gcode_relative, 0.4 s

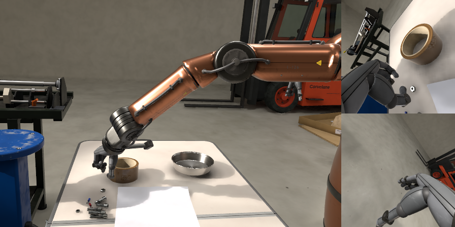R 594 1 944, 0 0 -100, 100 0 0, 81, tips 13 -10 103, 18 89 104, 3 90 105, -11 90 102. L 248 788 753, -3 10 -99, -89 -46 -2, 15, tips 14 -20 90, 14 -58 91, 5 -37 62, -8 -34 56. Camera -563 754 1153, 95 -18 -24, -16 -98 6

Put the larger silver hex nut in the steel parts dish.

T1 G91 G1 X0.0 Y0.1 Z0.0
T2 G91 G1 X-4.9 Y2.7 Z-6.6 A0.0 B0.0 C0.0 S14.8
